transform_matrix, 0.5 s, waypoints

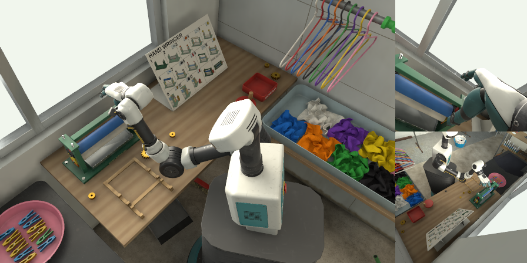R 615 -248 253, 30 -17 -94, 81 -47 34, 96, tips 15 -12 123, 24 106 124, 7 106 125, -10 40 67, -21 38 61. Base. Camera 100 598 1255, 13 -61 -78, -98 -21 0
matrix: 0.500 0.813 0.300 0.615 0.866 -0.471 -0.168 -0.248 0.005 0.343 -0.939 0.253; gripper: 0.096; thumb: 0.015 -0.012 0.123; index: 0.024 0.106 0.124; middle: 0.007 0.106 0.125; ring: -0.010 0.040 0.067; little: -0.021 0.038 0.061
base: 0.000 0.000 0.000

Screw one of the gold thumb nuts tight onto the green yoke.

matrix: 0.500 0.813 0.300 0.616 0.866 -0.471 -0.167 -0.249 0.005 0.343 -0.939 0.253; middle: 0.007 0.107 0.125; little: -0.021 0.039 0.060
base: 0.009 -0.002 -0.166
